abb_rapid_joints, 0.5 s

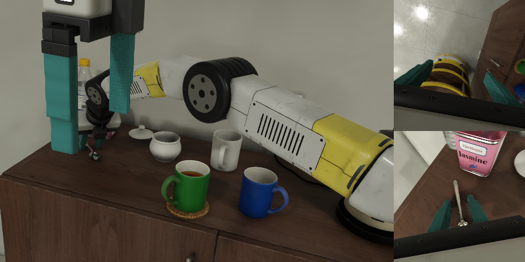R joints 26 71 -9 37 -18 35 31, 823 -612 841, 39 -42 -82, -73 -68 0, 36. L joints -33 17 -2 87 -7 81 33, 510 -57 1185, 0 0 -100, 0 -100 0, 110. Camera 309 318 1363, 21 -89 -40, -96 -27 11
T_ROB_R: MoveAbsJ [26.0,71.1,-8.5,37.2,-18.3,35.2,30.6], vmax, fine, tool0;
T_ROB_R: g_MoveTo 35.6;
T_ROB_L: MoveAbsJ [-33.2,17.4,-1.7,86.7,-7.5,80.7,33.1], vmax, fine, tool0;
T_ROB_L: g_MoveTo 110.0;

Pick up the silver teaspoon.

T_ROB_R: MoveAbsJ [26.1,71.6,-8.5,36.9,-18.2,35.1,30.7], vmax, fine, tool0;
T_ROB_R: g_MoveTo 0.0;
